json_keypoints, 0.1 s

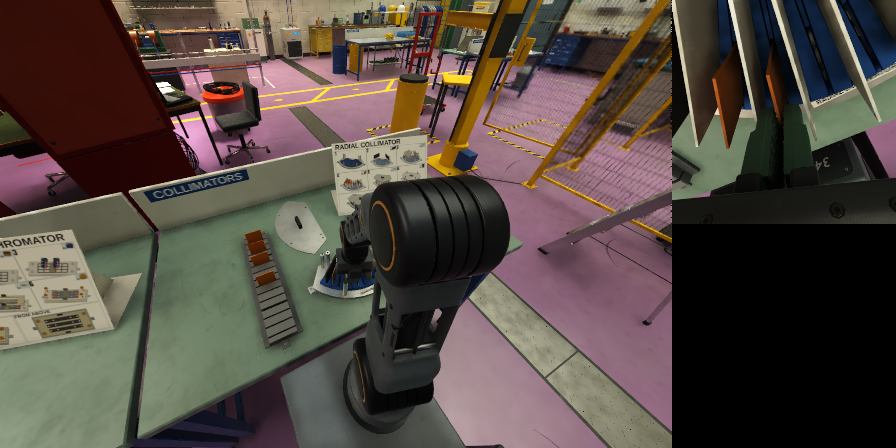R 324 -81 82, 0 0 -100, -38 -92 0, 5. Base. Camera 13 130 674, 63 -32 -71, -45 -89 0
{"arm": {"points": [324.7, -80.9, 201.8, 329.1, -69.4, 81.7, 319.4, -92.9, 81.8]}, "base": [0.0, 0.0, 0.000]}

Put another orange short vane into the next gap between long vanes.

{"arm": {"points": [324.8, -81.0, 204.8, 331.1, -64.7, 84.7, 317.4, -97.6, 84.8]}, "base": [-0.1, 0.0, 0.000]}
